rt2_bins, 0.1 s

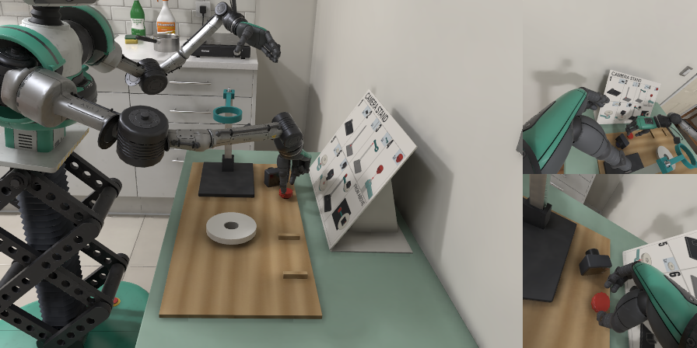R 637 -57 50, 0 1 -100, 34 94 1, 41, tips 15 19 125, 24 75 125, 7 75 125, -10 41 66, -22 39 59. L 555 264 330, -2 -89 -46, -100 0 5, 96, tips 15 12 123, 21 -106 124, 4 -106 125, -13 -107 122, -28 -104 102. Base. Camera 508 -1166 622, 5 90 -44, 100 -3 5

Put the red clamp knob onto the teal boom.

0 128 128 123 128 128 128 167 128 129 128 128 127 128 128 127 128 128 128 128 128 128 128 128 128 128 128 128 128 0 128 128 128 128 128 128 128 128 128 128 128 128 128 128 128 128 128 128
